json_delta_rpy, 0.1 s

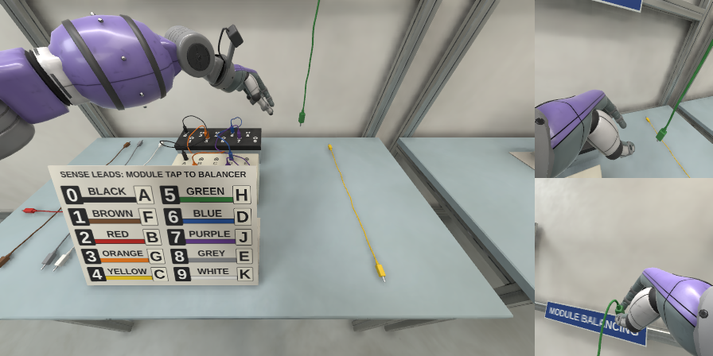R 657 -118 731, 50 64 -58, 76 0 65, 1, tips 15 36 124, 16 58 125, 6 45 63, -10 43 55. L 629 -6 295, -6 -64 -76, -100 9 0, 16, tips 15 -25 125, 15 -68 125, 6 -43 74, -10 -40 66. Base. Head 0 46. Camera 147 0 513, 70 0 -72, 0 -100 0

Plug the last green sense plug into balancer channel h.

{"right": {"grip": 0.00}, "left": {"position": {"x": -1.7, "y": -4.0, "z": -1.5}, "rotation": {"roll": 0.3, "pitch": 0.0, "yaw": 1.8}}}
